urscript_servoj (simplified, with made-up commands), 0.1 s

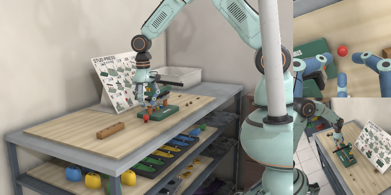R joints -18 25 104 -2 45 -24, 431 153 102, -5 1 -100, 72 69 -3, 38, tips 0 -27 147, 24 14 146, -23 13 146. Torso joints 249. Base. Camera -269 1158 441, 55 -80 -25, -83 -56 -3
servoj([-0.3153, 0.4350, 1.8184, -0.0339, 0.7820, -0.4228])
rq_move(186)
set_thumb([0.000, -0.027, 0.147])
set_index([0.024, 0.014, 0.146])
set_middle([-0.023, 0.013, 0.146])
set_torso([0.249])
set_base([0.000, 0.000, 0.0000])

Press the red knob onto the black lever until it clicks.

servoj([-0.3262, 0.4681, 1.8687, -0.0794, 0.6567, -0.4124])
rq_move(187)
set_thumb([0.000, -0.028, 0.146])
set_index([0.024, 0.014, 0.147])
